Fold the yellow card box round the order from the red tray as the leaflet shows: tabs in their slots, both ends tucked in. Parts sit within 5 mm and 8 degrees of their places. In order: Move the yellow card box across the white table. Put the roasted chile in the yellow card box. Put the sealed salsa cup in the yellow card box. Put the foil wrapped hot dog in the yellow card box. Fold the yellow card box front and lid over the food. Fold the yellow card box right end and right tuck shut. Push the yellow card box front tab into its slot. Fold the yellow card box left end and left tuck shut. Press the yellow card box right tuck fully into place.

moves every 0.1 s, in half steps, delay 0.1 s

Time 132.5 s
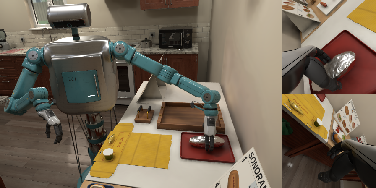C525 R387641443483596477582500443059t515510624i521584625m504584625e316622498 L572662448503597523512477597072t516497624i521410626m504410626e533595514

Lt499495500i500504500m500505500
Lt499496500i500504500m500505500
Lt499500500i500504500m500505500
Lt500501500i500505500m500505500
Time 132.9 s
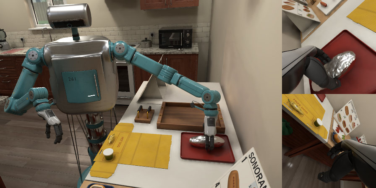C525 R387641443483596477582500443059t515510624i521584625m504584625e316622498 L572662448503597523512477597062t515492624i521414625m504416626e533595514

Li500505500m500506500
Li500505500m500506500
Li500505500m500506500
Li500505500m500506500
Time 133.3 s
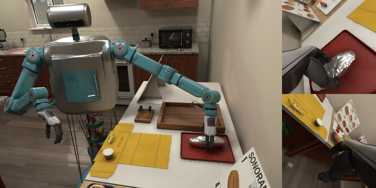C525 R387641443483596477582500443059t515510624i521584625m504584625e316622498 L572662448503597523512477597056t515493624i521421626m504423626e533595514

Li500505500m500501500
Li500505500
Lt500498500i500501500m500502499
Lt500491500i500504499m500505499
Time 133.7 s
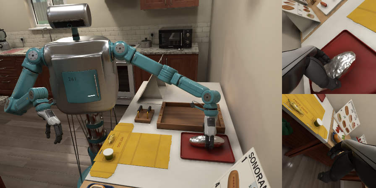C525 R387641443483596477582500443059t515510624i521584625m504584625e316622498 L572662448503597523512477597054t515494624i521426626m504425626e533595514

Lt501484499i500509498m500507498
Lt501479498i500512497m500507498
hold
Lt501480498i500513498m500509498
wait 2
L500472500
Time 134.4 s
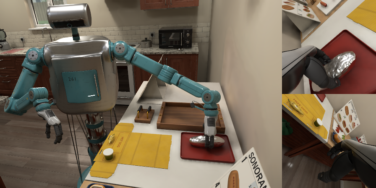C525 R387641443483596477582500443059t515510624i521584625m504584625e316622498 L572662448503597523512477597049t515491624i521428626m504428625e533595514

L498444498
L491424489500496500500
L478422478500490500500
L455444460500478500500
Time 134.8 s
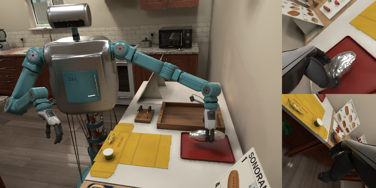C525 R387641443483596477582500443059t515510624i521584625m504584625e316622498 L571650447502597523510477597049t515491624i521428626m504428626e535592517

L434474450500468500500
L417492459500464500500
L408498476500462502500
L400498494500460502500
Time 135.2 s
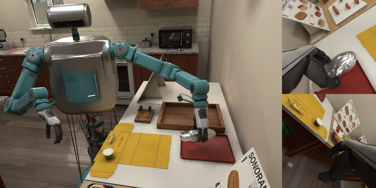C525 R387641443483596477582500443059t515510624i521584625m504584625e316622498 L553645438497597523484477596049t515491624i521428626m504428626e536593520

L398498501500460502500
L397498507500462502500
L397500511500462502500
L398498515500462502500
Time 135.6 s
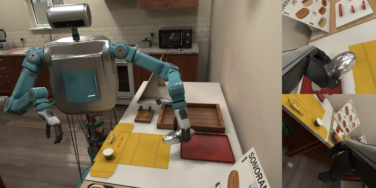C525 R387641443483596477582500443059t515510624i521584625m504584625e316622498 L531645440491597521458477588049t515491624i521428626m504428626e535596524

L400498520500462502500
L401500526500462500500
L401500530502462500500e475536484
L403498534502462502500
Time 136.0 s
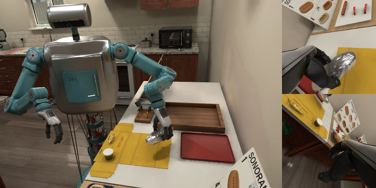C525 R387641443483596477582500443059t515510624i521584625m504584625e316622498 L510645446485597517435478573049t515491624i521428626m504428626e531603523

L403498536500462502500
L402498538500462500500e461542469
L402498538502462500500e470524457
L411498535502466502500e497478440
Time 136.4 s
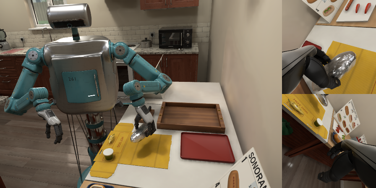C525 R387641443483596477582500443059t515510624i521584625m504584625e316622498 L492645453482598512419478555049t515491624i521428626m504428626e525610519

L419500531502470502500e519438423
L425500532502470502500e514420411
L423500536504468502500e492426403
L427500534504468500500e476440408
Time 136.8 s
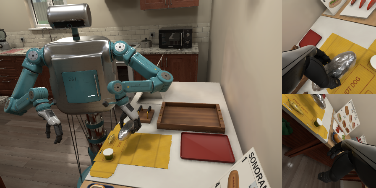C525 R387641443483596477582500443059t515510624i521584625m504584625e316622498 L475645460479597507409478535049t515491624i521428626m504428626e525601504

L441498527504474500500e468458425
L460498519502482500500e474474452
L481500508e488488477
hold
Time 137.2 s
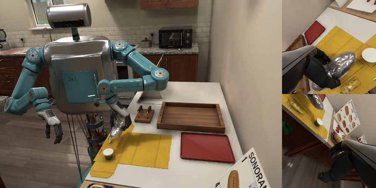C525 R387641443483596477582500443059t515510624i521584625m504584625e316622498 L464645466478598504404478520049t515491624i521428626m504428626e519592489

hold
L500498500
L498506500
L498524500
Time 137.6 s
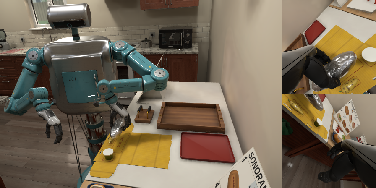C525 R387641443483596477582500443059t515510624i521584625m504584625e316622498 L464645466478597504404478519049t515491624i521428626m504428626e518592488

L500544500
L500556500
L500558500
L500546500
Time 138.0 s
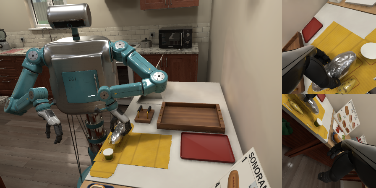C525 R387641443483596477582500443059t515510624i521584625m504584625e316622498 L463655466478597505405477519049t515491624i521428626m504428626e518595489

L500532500
L500522500
L500516500t500488500i499508499m501505499
Lt500498500i500501500m500501500
